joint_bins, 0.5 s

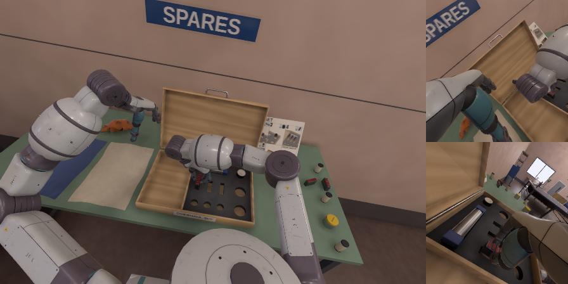R joints 142 -2 -107 81 -79 112 -13, 705 135 78, 0 -1 -100, 1 -100 1, 14, tips 23 39 153, 30 74 155, 6 73 154. L joints 133 68 -56 105 91 -92 18, 680 378 382, 1 0 -100, -94 33 -1, 119, tips 21 14 152, 30 -130 154, 6 -130 154. Torso joints 276. Base. Camera 62 102 928, 74 0 -67, 11 -98 13

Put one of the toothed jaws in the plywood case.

123 128 130 127 123 130 127 0 128 128 128 128 128 128 128 128 128 128 128 128 128 128 128 128 255 128 128 128 128 128 128 128 128 128 129 128 128 128
